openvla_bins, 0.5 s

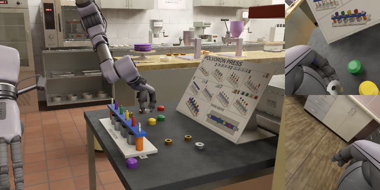R -245 146 520, 0 97 25, 36 24 -90, 96, tips 15 -12 123, 26 105 124, 5 106 125, -16 106 122, -40 102 103. L 19 63 1154, 0 97 25, -67 19 -72, 22, tips 15 -28 124, 22 -65 125, 5 -64 125, -12 -42 57, -27 -39 52. Base. Camera 397, 0 -97 -25

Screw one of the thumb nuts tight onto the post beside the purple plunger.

128 128 128 128 128 128 255 128 128 128 128 128 128 128 128 128 128 128 128 128 128 128 62 79 102 128 111 124 18 128 128 128 128 128 128 128 128 128 128 128 128 128 128 128 128 128 128
